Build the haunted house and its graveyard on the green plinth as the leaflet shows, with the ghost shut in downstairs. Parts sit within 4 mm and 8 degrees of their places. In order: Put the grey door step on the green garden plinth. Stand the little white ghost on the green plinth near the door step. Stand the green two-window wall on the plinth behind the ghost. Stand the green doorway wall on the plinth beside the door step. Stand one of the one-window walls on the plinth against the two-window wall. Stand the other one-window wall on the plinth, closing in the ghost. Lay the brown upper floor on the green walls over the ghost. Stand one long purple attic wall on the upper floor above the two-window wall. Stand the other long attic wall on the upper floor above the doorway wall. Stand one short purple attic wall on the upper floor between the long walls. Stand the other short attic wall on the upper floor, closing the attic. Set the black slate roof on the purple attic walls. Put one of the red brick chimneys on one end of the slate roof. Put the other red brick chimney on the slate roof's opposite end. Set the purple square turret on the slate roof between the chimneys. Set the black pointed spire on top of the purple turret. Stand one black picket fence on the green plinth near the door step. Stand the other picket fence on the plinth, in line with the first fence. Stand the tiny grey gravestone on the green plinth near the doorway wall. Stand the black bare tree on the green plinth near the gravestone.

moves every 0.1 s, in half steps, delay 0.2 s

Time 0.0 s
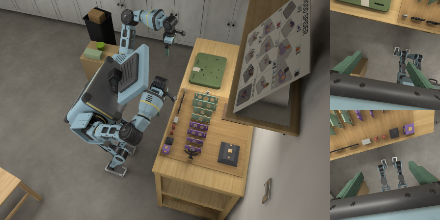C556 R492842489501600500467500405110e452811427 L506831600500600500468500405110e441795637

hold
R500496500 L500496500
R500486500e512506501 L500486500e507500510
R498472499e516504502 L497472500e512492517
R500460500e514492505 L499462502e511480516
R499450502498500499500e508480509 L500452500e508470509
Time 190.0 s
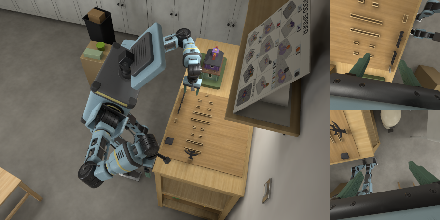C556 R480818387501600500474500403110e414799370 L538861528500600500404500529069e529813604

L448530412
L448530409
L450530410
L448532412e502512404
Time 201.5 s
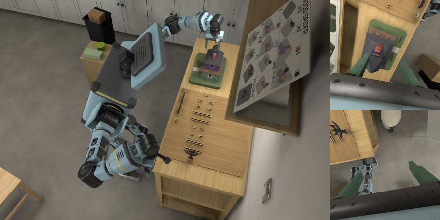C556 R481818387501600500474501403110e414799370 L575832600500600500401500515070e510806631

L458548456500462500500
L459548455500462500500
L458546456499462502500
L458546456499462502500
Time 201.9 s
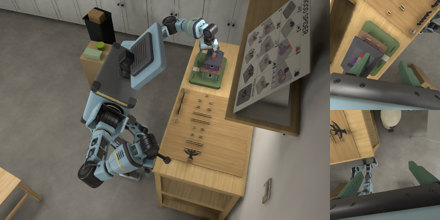C556 R481818387501600500474501403110e414799370 L566842591500600501401500487070e507810634

L458546456497462500500
L458546456497462500514
L458546456499462502500
L458546456500462500500e505506496
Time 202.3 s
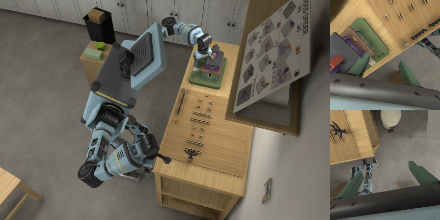C556 R481818387501600500474501403110e414799370 L557852581500600500409500459070e505813636

L459546457500464500500e506506495
L459544457499464502500e510506490
L461544456499462502500
L458550456499462502500
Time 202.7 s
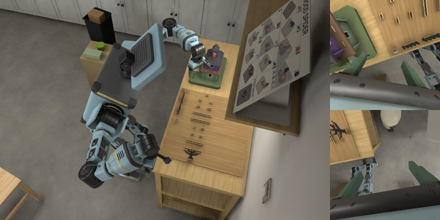C556 R481819387501600500474501403110e414799370 L548863572500600501424500435084e506815636

L458548456500462500500
L459546457500462500500
L460550460499462502500
L461554461499466502500
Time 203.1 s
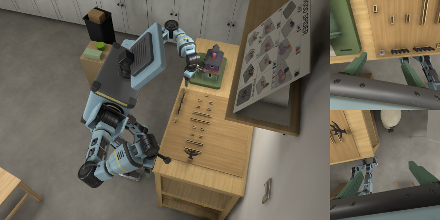C556 R481818387501600500474501403110e414799370 L540873562500600500445500416084e509818633

L463558463500474500500
L469556467500482500500
L480546480
L492530491e506508492
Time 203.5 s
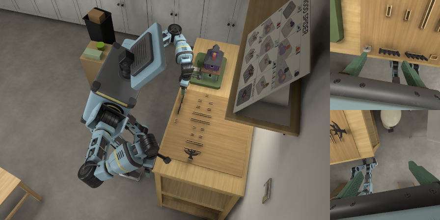C556 R481818387501600500474501403110e414799370 L531884553500600500468500405084e514823628

L497514498
hold
L500500500
hold
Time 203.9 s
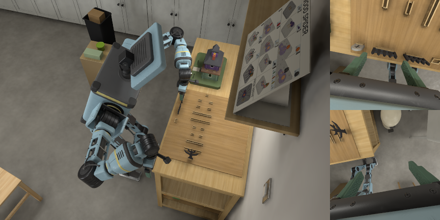C556 R481818387501600500474501403110e414799370 L529892550500600500471500404084e516825625

L502504501
L503516502
L504532501501500498500
L504544501
L503546500500500497500
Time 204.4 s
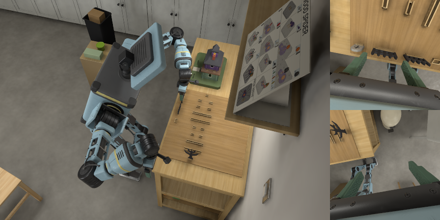C556 R481818387501600500474501403110e414799370 L529893550500600500471500404084e516826626

L502538501
L500526500
L500514500
L500504500
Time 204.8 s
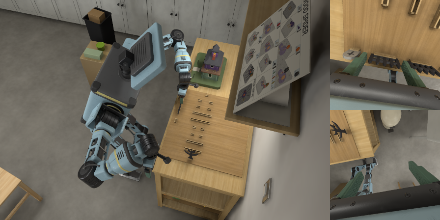C556 R481818387501600500474501403110e414799370 L530902550502600501471501404084e516830624

hold
L500498500500500500460
L500498500500500500460
L500500500500500500460
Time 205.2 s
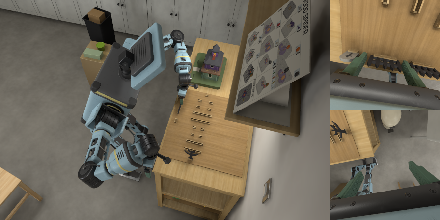C556 R481818387501600500474501403110e414799370 L530904551502600501471501404084e516831624

L500500500500500500490
L500500500500500500490
L500500500500500500490
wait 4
L500486500
L500472500
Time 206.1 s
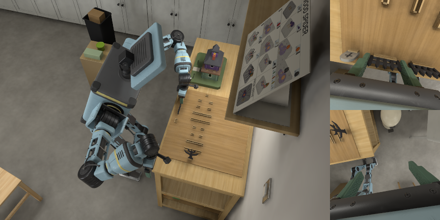C556 R481818387501600500474501403110e414799370 L530904551501600501471501404071e516831624

L500454503e500474507
L500440510
L498436523
L495444541
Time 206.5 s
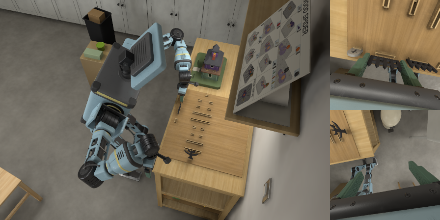C556 R481818387501600500474501403110e414799370 L530896551502600500471501404071e516828625

L491460563
L490476580
L494492595
L504502605
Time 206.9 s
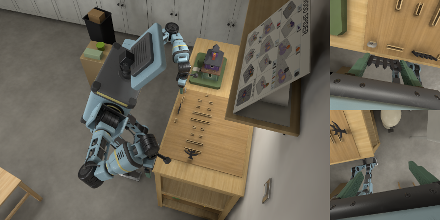C556 R481818387501600500474501403110e414799370 L528886562502600500471501404071e508822634

L519504606
L533504604
L542506601
L547506597
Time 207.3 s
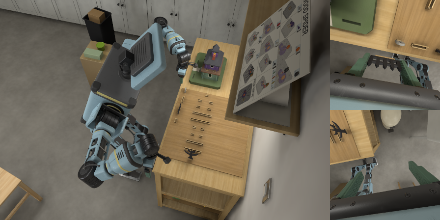C556 R481818387501600500474501403110e414799370 L530886584501600500471500404071e489821647

L554506595
L558506593
L561506592502498501500
L561508592
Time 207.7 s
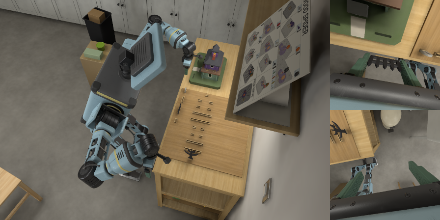C556 R481818387501600500474501403110e414799370 L541887606500600500471500404071e479820651

L560510590
L559514588
L553520577
L544526562
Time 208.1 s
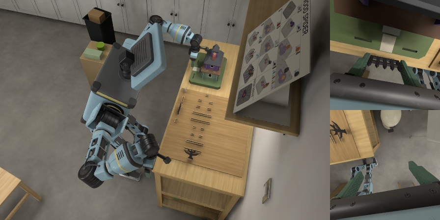C556 R481818387501600500474501403110e414799370 L553889626499600500472500404071e481820651

L529528539
L513528520e514500495
L505518506e508498496
Le503496500
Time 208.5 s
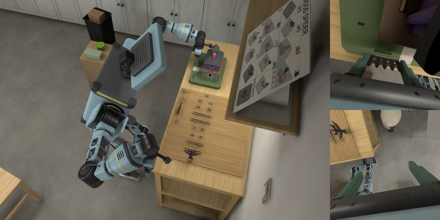C556 R481818387501600500474501403110e414799370 L561894638499600500472500404071e486822648

hold
hold
L504506501500502500500
L508512503
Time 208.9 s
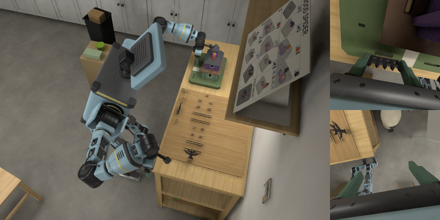C556 R481818387501600500474501403110e414799370 L561896638500600500472500404071e487821648

L506514502
L502514501
L500514500
L500514500
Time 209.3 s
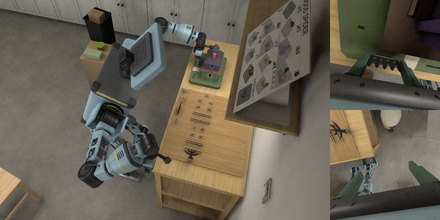C556 R481818387501600500474501403110e414799370 L563898638500600500471500404071e489822647

L501514498
R502500501 L501512498
hold
hold
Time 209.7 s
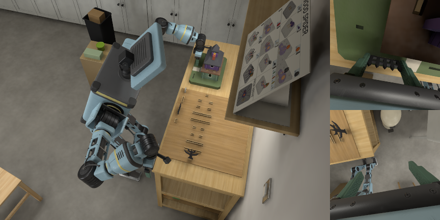C556 R481818387501600500474501403110e414799370 L562900638500600500471500404071e489822647

L500504500
hold
L501502498
hold
hold
L501502498500500500513
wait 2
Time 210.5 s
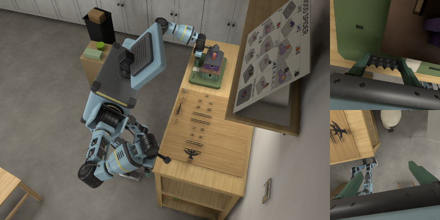C556 R481818387501600500474501403110e414799370 L562900638500600500471500404071e489822647

hold
L500492500
L500480500
L500464500
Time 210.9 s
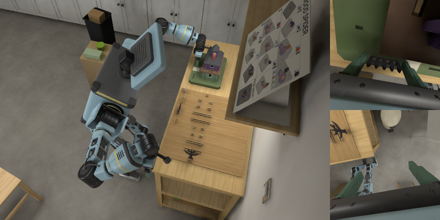C556 R481818387501600500474501403110e414799370 L563901638500600500471500404084e489822647

L500448500
L496442495
L488446483
L475458464
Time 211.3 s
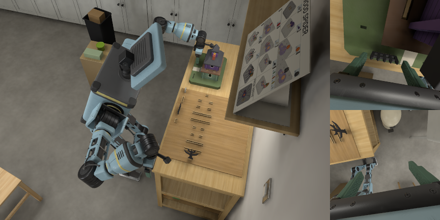C556 R481818387501600500474501403110e414799370 L562892638500600500471500404084e488821648

L460468440
L447480421
L440490410
L436498408
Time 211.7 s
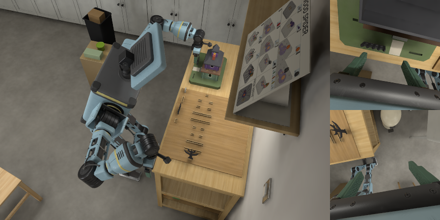C556 R481818387501600500474501403110e414799370 L556883628500600501471501404084e483819650

L438500406
L440502406
L443504403
L448504399
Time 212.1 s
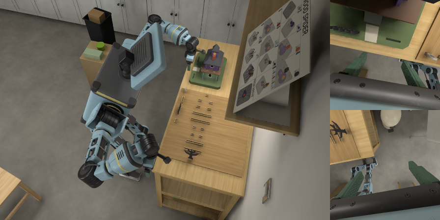C556 R481818387501600500474501403110e414799370 L543882608501600501471501404084e479819651

L453504398
L457504396498500503500e561500475
L464504394e572502464
L471502391e584504450
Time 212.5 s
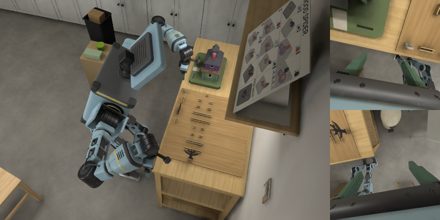C556 R481818387501600500474500403110e414799370 L532883586500600501471501404084e485820649

L474506391e588506441
L482504390
L485504389
L487506390
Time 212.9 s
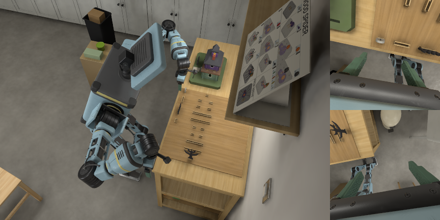C556 R481818387501600500474500403110e414799370 L526884563500600501471501404084e503821639

L488510392
L489514400e562510404
L492520414e547510413
L494526438
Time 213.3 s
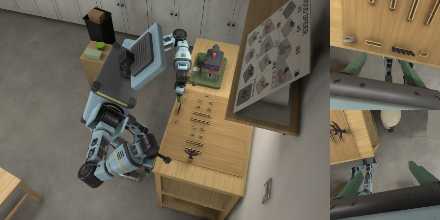C556 R481818387501600500474500403110e414799370 L524886539500600501471501404084e521824618

L496530465
L499522484
hold
hold
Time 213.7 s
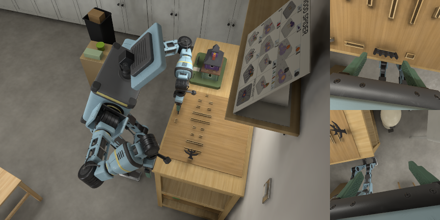C556 R481818387501600500474501403110e414799370 L523891527500600501471500404084e529827604

hold
L500512500
L498528499
L498540499500500497500
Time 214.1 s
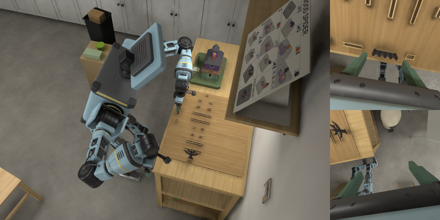C556 R481818387501600500474501403110e414799370 L523892527500600500471500404084e529828603

L498546499
L500540500
L500530500
L500516500
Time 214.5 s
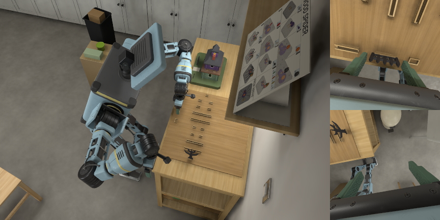C556 R481818387501600500474501403110e414799370 L522901527501600500471501404084e528832603

hold
hold
L500500500500500500460
L500500500500500500460
